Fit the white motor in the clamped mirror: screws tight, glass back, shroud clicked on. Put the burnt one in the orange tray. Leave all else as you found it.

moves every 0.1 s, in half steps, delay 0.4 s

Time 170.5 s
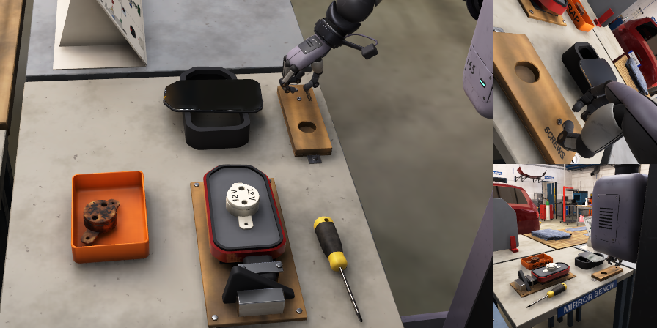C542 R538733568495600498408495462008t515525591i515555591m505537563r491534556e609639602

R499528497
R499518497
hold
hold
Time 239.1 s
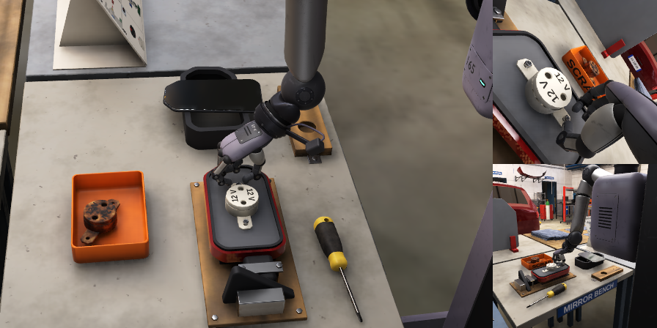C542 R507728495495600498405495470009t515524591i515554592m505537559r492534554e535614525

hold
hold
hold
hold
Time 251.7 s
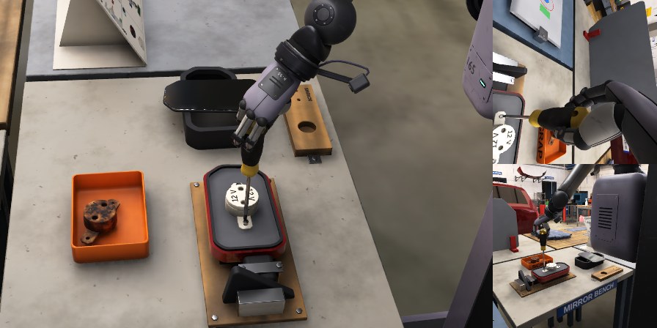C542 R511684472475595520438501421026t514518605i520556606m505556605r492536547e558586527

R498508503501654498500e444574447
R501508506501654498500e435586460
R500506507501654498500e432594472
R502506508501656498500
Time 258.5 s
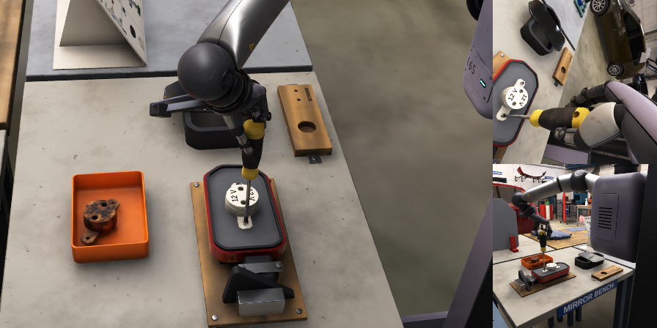C542 R511685473529595487537501593026t513518604i519556605m505556605r492536547e535622511

R507504497499656497500e515520662
R506504494499656497500
R507502493499648497500
R507492493497606498500
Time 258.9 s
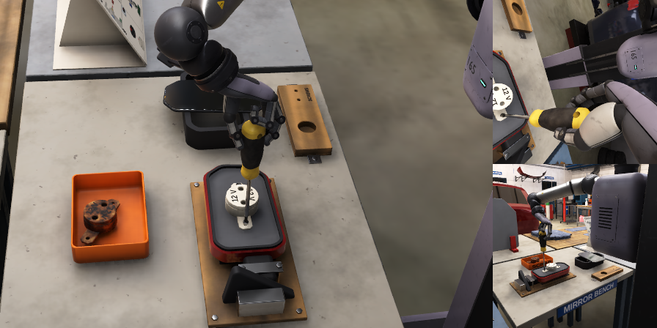C542 R511685473509595469595501530025t513518604i519556605m505556605r492536547e531625531

R505484496497550498500
R499482497498472499500
R497488501500410500500
R494494501500368500500
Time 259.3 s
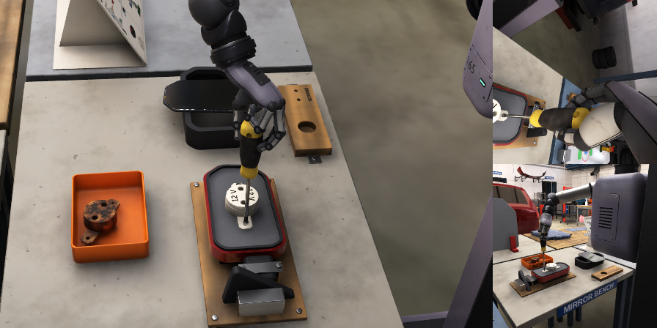C542 R511685473481595474584502445026t513518604i519556605m505556605r492536547e535625555

R494498501498352499500
R494498499499346497500
R497498498499346497500t501529490
R498496496500346500500e499508354
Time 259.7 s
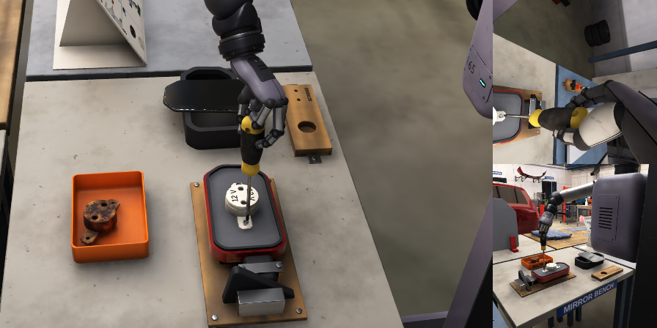C542 R511683473481595474582501443026t515518604i519556605m505556605r492536547e536624557

R497496493500346500500e517488362
R497496493502346501500e530462375
R498496492502346501500e541440391
R497494493502346504500e546424418
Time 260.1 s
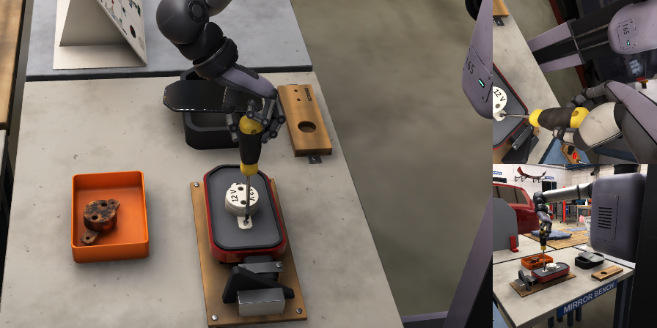C542 R511683473508594468597500526026t515518604i519556605m505556605r492536547e530630535

R499496494502346501500
R499496494502346501500
R501498494502346501500
R504496493500346500500e522430532
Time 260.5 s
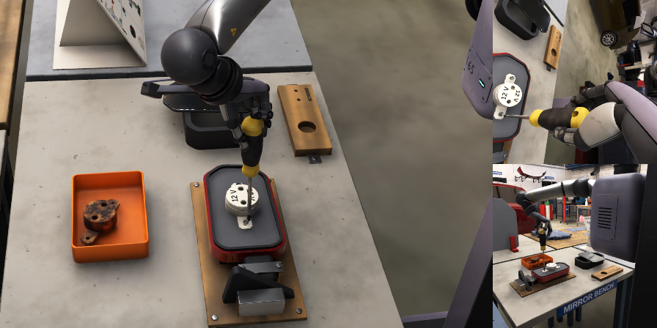C542 R511683473530594485541501591026t514518604i519556605m505556605r492536547e533626514

R507496493500346500500
R509496494500348500500
R510498495500348500500
R511498497500348500500
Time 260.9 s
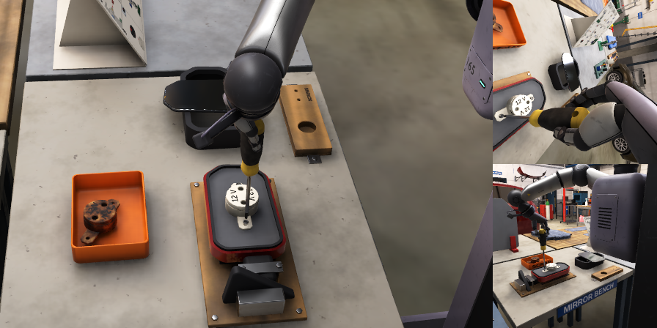C542 R510683473529595514455500589026t514518604i519556605m505556605r492536547e539614509

R513498498500346500500t501529490
R513498501500346500500
R513498501500354500500
R509500501499396502500
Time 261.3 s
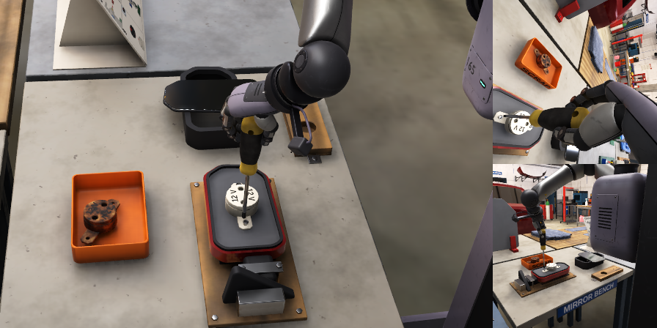C542 R510683472507595532402500521026t514518604i519556605m505556605r492536547e542604519

R506498499499444502500
hold
hold
hold
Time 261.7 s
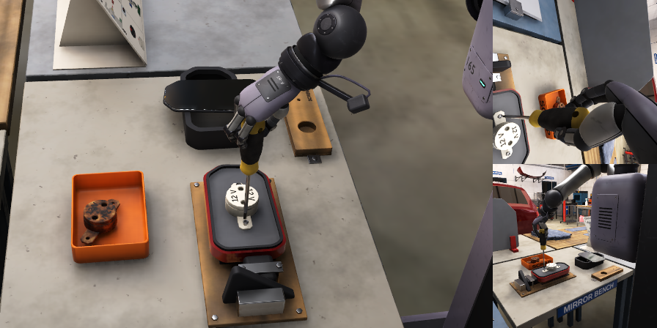C542 R511683472480595526421501438026t513518604i519556605m505556605r492536547e543601540

hold
hold
R500512500
R500522500501508498500
